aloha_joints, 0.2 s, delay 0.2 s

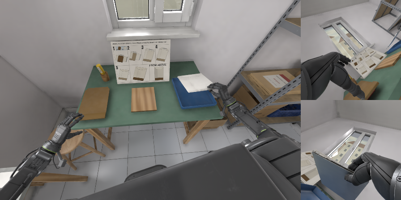R joints -11 55 -4 62 17 64 43, 466 -501 136, 89 34 -31, 29 11 95, 3, tips 13 28 104, 18 45 105, 3 43 105, -10 43 102, -23 42 91. L joints -19 57 -13 105 4 30 41, 439 247 121, 61 -55 -57, -43 38 -82, 81, tips 12 10 103, 18 -89 104, 4 -90 105, -11 -90 102, -24 -88 86. Torso joints 731. Base. Camera 122 -21 633, 57 -17 -80, -28 -96 0
[-0.333, 1.002, -0.225, 1.838, 0.069, 0.527, 0.719, 1.00, 0.012, 0.010, 0.103, 0.018, -0.089, 0.104, 0.004, -0.090, 0.105, -0.011, -0.090, 0.102, -0.024, -0.088, 0.086, -0.184, 0.960, -0.077, 1.085, 0.298, 1.111, 0.750, 0.04, 0.013, 0.028, 0.104, 0.018, 0.045, 0.105, 0.003, 0.043, 0.105, -0.010, 0.043, 0.102, -0.023, 0.042, 0.091, 0.731, 0.000, 0.000, 0.000]

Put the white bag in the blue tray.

[-0.330, 1.002, -0.226, 1.834, 0.069, 0.529, 0.720, 1.00, 0.012, 0.010, 0.103, 0.018, -0.089, 0.105, 0.004, -0.089, 0.105, -0.011, -0.090, 0.102, -0.024, -0.088, 0.086, -0.133, 0.934, -0.120, 1.011, 0.266, 1.142, 0.751, 0.00, 0.012, 0.036, 0.102, 0.017, 0.038, 0.102, 0.004, 0.040, 0.103, -0.010, 0.043, 0.101, -0.023, 0.041, 0.091, 0.731, 0.000, 0.000, 0.000]
